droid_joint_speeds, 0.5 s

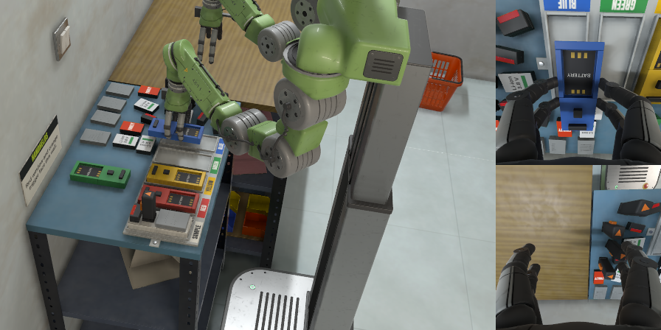R joints 40 -18 97 34 121 147 -9, 401 -466 166, 0 0 -100, 0 100 0, 126, tips 18 -74 147, 18 74 147, -18 74 147, -18 -74 147. L joints -45 9 49 48 49 -134 4, 434 -151 68, 1 0 -100, 1 100 0, 54, tips 18 35 146, 18 -35 146, -18 -35 146, -18 35 146. Torso joints 758. Base. Camera 127 1242 1226, 5 -74 -67, -99 -14 9

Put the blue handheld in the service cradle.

[0.00, 0.00, 0.00, 0.00, 0.00, 0.00, 0.00, 0.00, 0.000, 0.000, 0.000, 0.000, 0.000, 0.000, 0.000, 0.000, 0.000, 0.000, 0.000, 0.000, -0.12, -0.06, 0.00, 0.01, -0.05, 0.07, 0.09, 0.69, 0.000, 0.000, 0.000, 0.000, 0.000, 0.000, 0.000, 0.000, 0.000, 0.000, 0.000, 0.000, 0.000, 0.000, 0.000, 0.000]
